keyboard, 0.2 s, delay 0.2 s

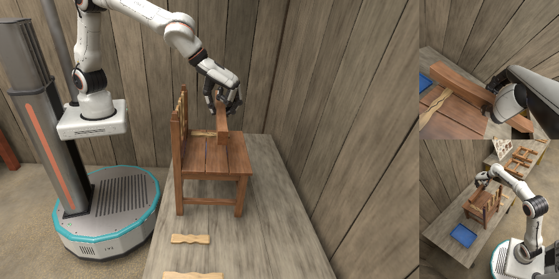R 54 330 724, 2 100 -1, 100 -2 -1, 26, tips 21 42 176, 34 89 178, 9 89 178, -14 61 80, -32 60 72. Base. Camera 780, 2 53 85, 100 -4 0

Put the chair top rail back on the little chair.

> a46 r36 w9 x15
